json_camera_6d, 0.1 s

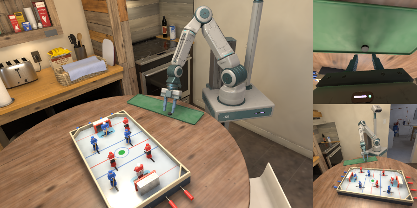R 72 34 1223, -14 98 14, 89 19 -41, 42. Base. Camera 1677, -8 -85 -52
{"arm": {"position": [0.072, 0.034, 1.223], "rotation": [0.426, -0.063, 0.903, 0.893, 0.187, -0.408], "gripper": 0.042}, "base": [0.000, 0.000, 0.000]}

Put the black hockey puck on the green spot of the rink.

{"arm": {"position": [0.074, 0.036, 1.230], "rotation": [0.420, -0.073, 0.904, 0.897, 0.187, -0.402], "gripper": 0.042}, "base": [0.000, 0.000, 0.000]}
